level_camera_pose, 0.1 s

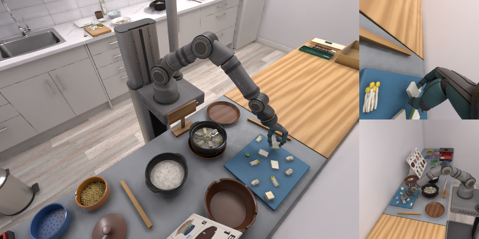R 390 674 472, -6 91 -42, 99 0 -15, 14, tips 12 21 104, 13 57 105, 5 37 61. Base. Camera 727, -3 72 69, 100 5 0
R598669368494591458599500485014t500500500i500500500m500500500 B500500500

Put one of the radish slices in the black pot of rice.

R585663363498591458600500496000t500503499i501495499m500500499
